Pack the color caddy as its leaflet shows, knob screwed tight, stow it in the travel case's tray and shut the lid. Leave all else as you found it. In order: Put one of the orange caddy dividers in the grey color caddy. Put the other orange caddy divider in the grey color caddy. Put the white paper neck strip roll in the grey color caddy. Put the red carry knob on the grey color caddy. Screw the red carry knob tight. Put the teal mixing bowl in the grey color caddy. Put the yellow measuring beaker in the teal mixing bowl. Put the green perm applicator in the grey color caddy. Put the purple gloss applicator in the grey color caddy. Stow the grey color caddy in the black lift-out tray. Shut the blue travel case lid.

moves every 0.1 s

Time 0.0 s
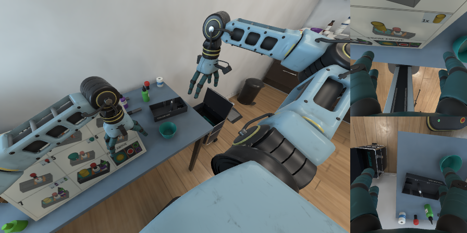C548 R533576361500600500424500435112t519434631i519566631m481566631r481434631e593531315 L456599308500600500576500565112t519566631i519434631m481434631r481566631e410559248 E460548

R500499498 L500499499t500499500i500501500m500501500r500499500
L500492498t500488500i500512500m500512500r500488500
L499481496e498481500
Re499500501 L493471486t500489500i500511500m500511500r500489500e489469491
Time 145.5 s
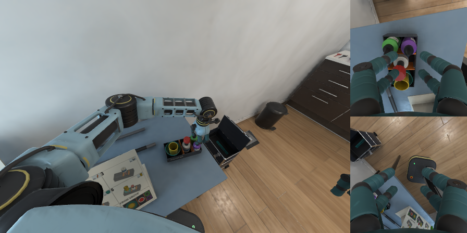C548 R602585258501600499487499401043t519470631i519530631m481530631r481471631e615536181 L531633333500600501528501404036t519526631i519474631m481474631r481526631e457569318 E518548

R444526549501493501500t500501500i500500501m500501500r500499500 L452456490499493499500
R444525549501493501500t500499501i500501501m500501501e534570595 L439464487499491500500
R444525549501493501500i500503501m500503501e517573600 L434469485499490501500
R444525549501493500500e502562596 L432471485499489501500
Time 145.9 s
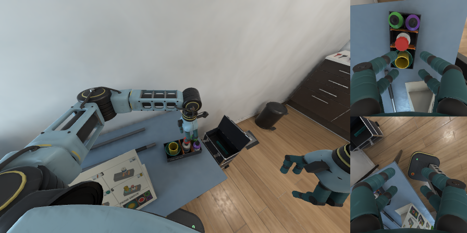C548 R586593273500600499495499400044t519470631i519530631m481530631r481470631e627556209 L514621330501600501537501407037t519526632i519474631m481474631r481526631e439564320 E518548

R444525549501492500500e490543591 L431471484499489501500
R444525549501492499500e483523584 L431471484499489501500
R444525548501492499500e479509576 L431471484499490501500
R445525548501493499500e475502570 L432471485499490501500
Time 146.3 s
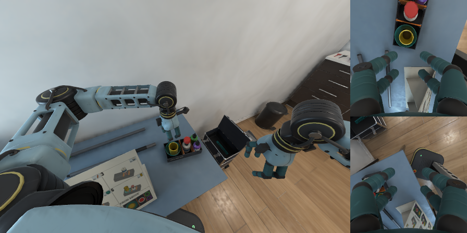C548 R568601289500600499504499400044t519470631i519530631m481530631r481470631e623567237 L493612325502600502548501412037t519526632i519474631m481474631r481526631e419560315 E518548

R447525548501493500500e470503564 L432471484498490501500
R448525548502493500500 L432471484498489501500
R448525548502493500500 L433471484499489501500
R448526548502492500500 L433471484499489501500
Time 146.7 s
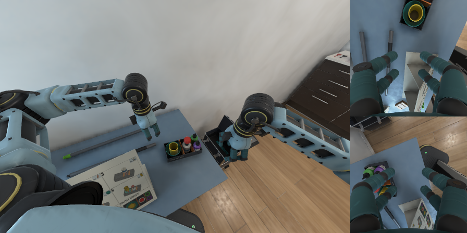C548 R554608302500600498510498401044t519470631i519530631m481530631r481470631e613568257 L475604321502600501556500417037t519526632i519474631m481474631r481526631e399555302 E518548

R448526548502492500500 L433471484499490501500
R448526549502493500500 L433471484499490501500
R448526549502493501500 L433471484499490501500
R448526549502493501500 L433471484499490501500
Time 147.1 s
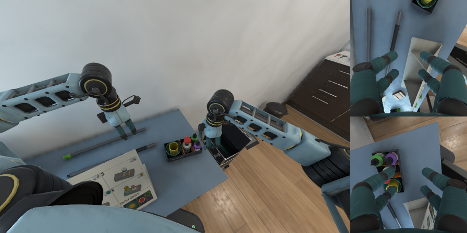C548 R535617320501600498519498402044t519470631i519530631m481530631r481470631e597571272 L451594316502600501566500425037t519526632i519474631m481474631r481526631e385551282 E518548

R450527547502493501500 L434470484499489501500
R455531543502493500500 L434470484499489501500
R462535537502494500500 L434470484499489501500e491501440
R475536526 L434471484499490501500e496498442
